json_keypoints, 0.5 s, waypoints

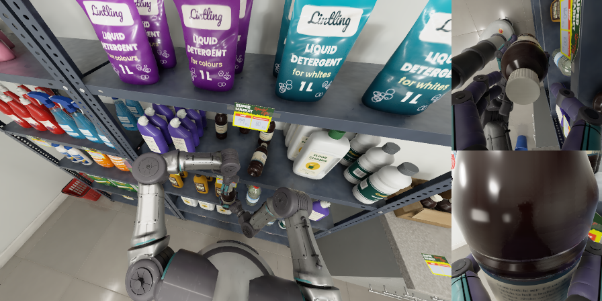R 325 83 -21, 65 76 -3, 76 -65 -1, 49, tips 0 -29 95, 8 31 96, -8 31 96. L 320 69 75, -1 0 -100, 96 -27 -1, 46, tips 0 29 96, 8 -28 96, -8 -28 96. Camera 55 18 631, 61 15 -78, 23 -97 0
{"right": {"points": [248.1, -9.0, -16.6, 299.3, 104.8, -20.5, 351.7, 60.5, -20.9], "thumb": [0.0, -29.3, 94.6], "index": [7.6, 30.5, 95.9], "middle": [-7.6, 30.8, 96.1]}, "left": {"points": [320.5, 68.7, 194.6, 351.3, 59.9, 74.4, 288.0, 77.7, 74.9], "thumb": [0.0, 28.7, 95.8], "index": [7.6, -28.3, 96.4], "middle": [-7.6, -28.5, 96.1]}}

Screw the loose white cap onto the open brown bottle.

{"right": {"points": [248.0, -8.7, -7.8, 305.2, 100.1, -11.9, 346.6, 64.8, -12.1], "thumb": [0.0, 5.2, 83.4], "index": [7.6, -2.9, 86.7], "middle": [-7.6, -2.7, 86.7]}, "left": {"points": [314.5, 96.6, 224.5, 351.0, 79.8, 106.6, 286.1, 95.6, 103.2], "thumb": [0.0, 29.4, 95.7], "index": [7.6, -28.4, 96.3], "middle": [-7.6, -28.2, 96.1]}}
